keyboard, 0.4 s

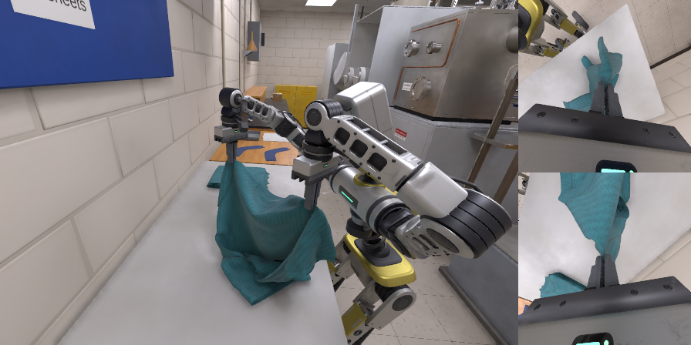R -86 297 777, 0 100 0, -70 0 -71, 4. L 134 291 485, 0 100 0, -74 0 -67, 4. Base. Camera 1501, 2 41 91, 100 -4 0

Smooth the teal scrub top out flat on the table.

R> d18 r12 w21 e10 x3 L> a6 r10 s7 e5 x3
